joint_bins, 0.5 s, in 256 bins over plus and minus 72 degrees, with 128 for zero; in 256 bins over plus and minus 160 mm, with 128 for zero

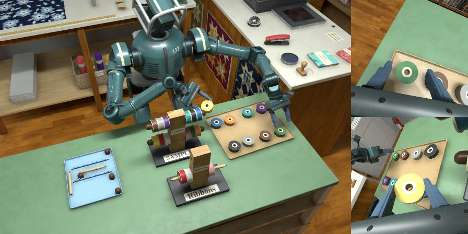R joints 72 20 -63 118 -130 67 71, 441 103 154, 48 71 -51, 52 -70 -49, 57. L joints 68 65 -55 90 -119 70 33, 599 438 80, 62 10 -77, 18 -98 2, 68. Torso joints 241. Base. Camera 1418 -374 1219, -65 22 -73, 32 95 -1

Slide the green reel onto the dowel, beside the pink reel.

127 128 129 128 129 128 129 113 125 129 128 130 127 124 130 159 128 128 128 128
